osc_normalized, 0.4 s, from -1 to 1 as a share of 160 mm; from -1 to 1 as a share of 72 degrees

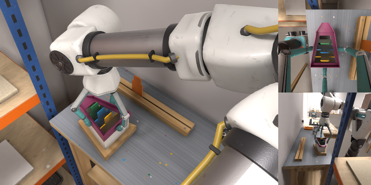R 429 48 939, 1 0 -100, 83 -56 1, 81, tips 0 -47 198, 40 28 199, -39 23 199. Camera 155 -227 1503, 55 35 -76, 58 -82 4

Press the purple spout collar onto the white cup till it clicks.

[0.003, 0.005, 0.049, -0.001, 0.002, -0.003, 0.24, 0.000, 0.000, 0.000, 0.000, 0.000, 0.000, 0.000, 0.000, 0.000]
